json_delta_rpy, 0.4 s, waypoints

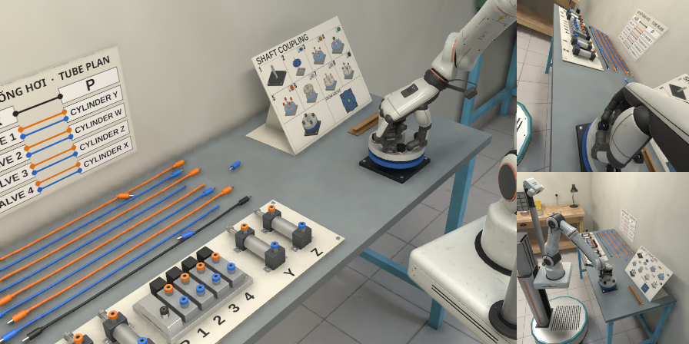R 484 -56 76, 1 0 -100, 40 92 1, 12, tips 24 40 155, 25 85 157, 9 62 105, -14 57 94, -30 55 85. Base. Camera -447 868 880, 73 -39 -56, -50 -87 -4

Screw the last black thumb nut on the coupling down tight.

{"arm": {"position": {"x": -0.2, "y": -0.3, "z": 0.0}, "grip": 0.00, "thumb": {"thumb_x": 2.2, "thumb_y": 20.0, "thumb_z": -8.3}, "index": {"index_x": 3.5, "index_y": -16.8, "index_z": -10.1}, "middle": {"middle_x": 0.0, "middle_y": -1.0, "middle_z": -5.0}, "ring": {"ring_x": 0.0, "ring_y": 0.0, "ring_z": -4.0}, "little": {"little_x": 0.8, "little_y": 0.5, "little_z": -4.6}}, "base": {"forward": -0.1, "left": -0.1, "turn_left": 0.0}}
